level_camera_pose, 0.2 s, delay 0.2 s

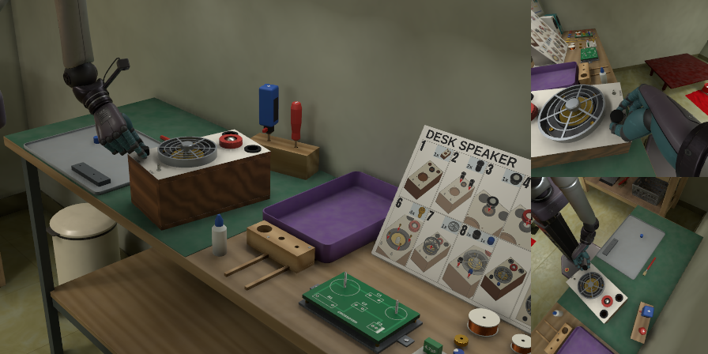R -285 672 1555, 59 80 8, 15 -1 -99, 12, tips 16 28 125, 16 65 125, 7 44 64, -10 42 57, -22 41 53. Base. Camera 821, 0 43 90, 100 -1 0
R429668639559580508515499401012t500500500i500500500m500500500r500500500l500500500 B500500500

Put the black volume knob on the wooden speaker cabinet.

R429670639559580508515499401000t501508498i501493498
